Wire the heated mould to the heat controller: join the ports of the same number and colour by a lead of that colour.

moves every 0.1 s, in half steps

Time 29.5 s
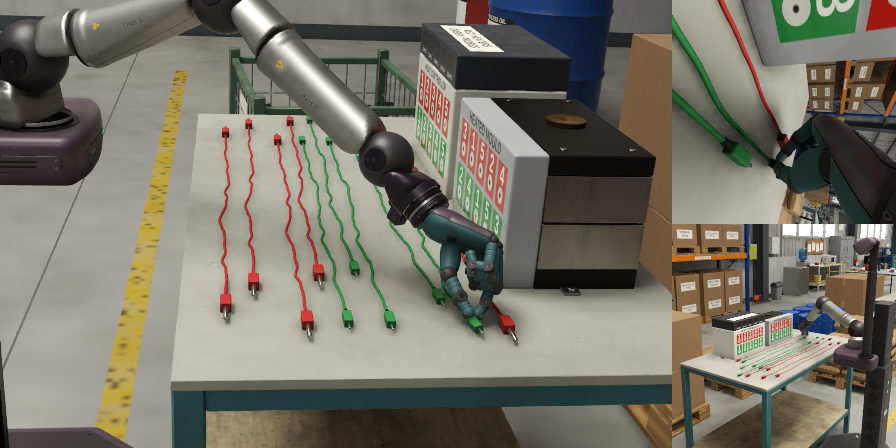C521 R549642544503573432600500505000t514539623i517552624m507544569r490540561l479539555e459557622

Rt503509497i502491497m500500497r500501498
Rt503511497i502490496
Rt502505498i501495498m500500499
Rt499500500i499500500m500500502r500499501l500499501
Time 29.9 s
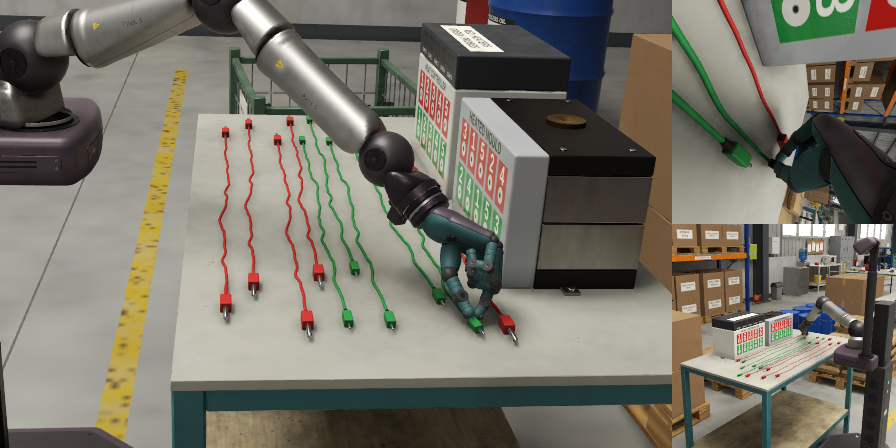C521 R549642544503573432600500505000t514539623i517552624m507544566r490541559l479540554e459557622

Rt500498500i499503500m500500502
Rt500496500i499505500
Rt501488501i499512500m500500502r500500502l500500501
Rt502485501i499513501m500499503r500500502l500500503
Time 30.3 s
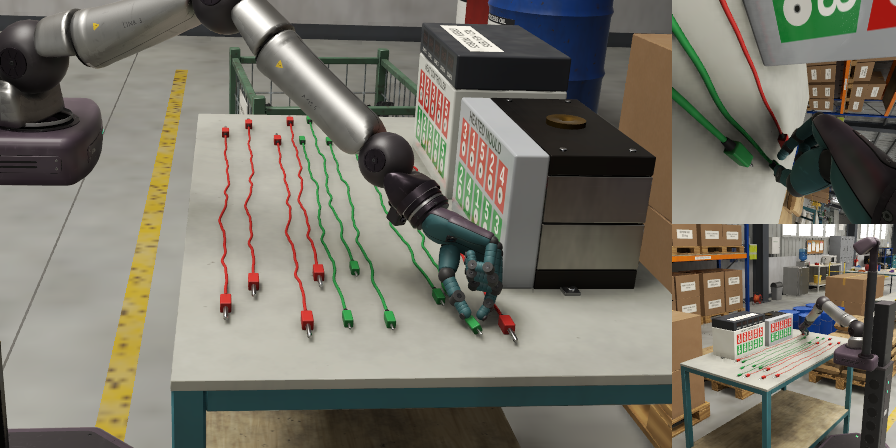C521 R549642544503573432600500505004t513532623i516560624m507544569r490540561l478539555e459557622

Rt503485501i499510501m500499503
Rt502494501m500499503r500500502l501500503
Rt501500500m500500502r500500502
Rt500503500m500500502r500500502l500500502
Ri500501500m499501502r500500502
